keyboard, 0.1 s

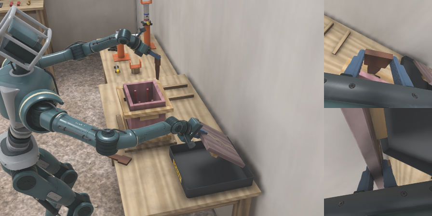R 185 1004 1277, 67 59 45, -59 79 -16, 18. L -35 810 1706, 75 62 23, 42 -17 -89, 53. Base. Camera 1241, 0 56 83, 100 0 0

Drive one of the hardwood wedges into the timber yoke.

R> x18 L> d7 f6 s16 i3 e3 x10
